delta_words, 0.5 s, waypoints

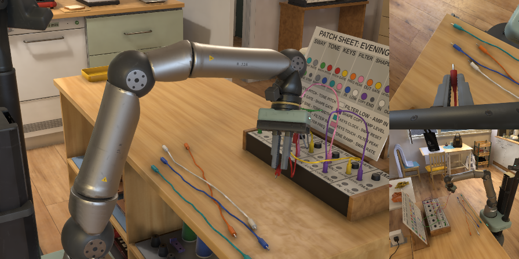R 190 524 1050, -11 88 -45, -90 10 42, 10. Base. Camera 677, 0 39 92, 100 0 0

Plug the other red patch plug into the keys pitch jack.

R right 17 up 52 away 114 tipaway 22 cw 11 tipright 18 close 10 B500500501
